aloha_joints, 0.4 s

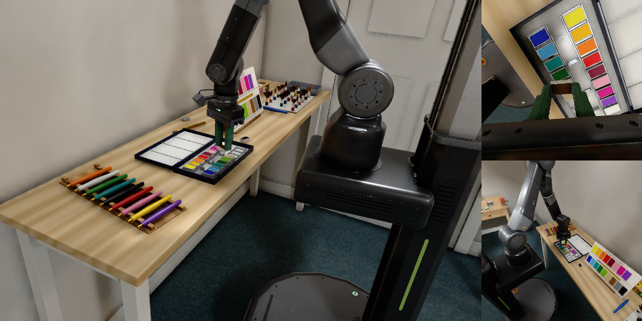R joints -5 43 115 1 22 -56, 407 -33 74, 0 1 -100, 86 -50 0, 31. Torso joints 480. Base. Camera 98 857 497, 24 -86 -45, -95 -31 7
[-0.087, 0.743, 2.015, 0.018, 0.381, -0.974, 0.28, 0.480, 0.000, 0.000, 0.000]

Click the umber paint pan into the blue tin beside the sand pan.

[0.103, 0.819, 2.007, -0.009, 0.317, -1.494, 0.01, 0.480, 0.000, 0.000, 0.000]
